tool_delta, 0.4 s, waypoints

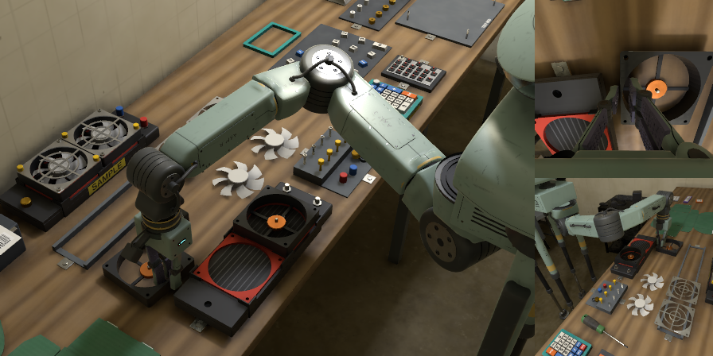R -169 997 809, 0 100 0, -78 0 63, 16. Base. Camera 1025, 0 68 73, 100 -1 0

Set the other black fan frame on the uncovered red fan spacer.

R500500500500500500484 B500500500
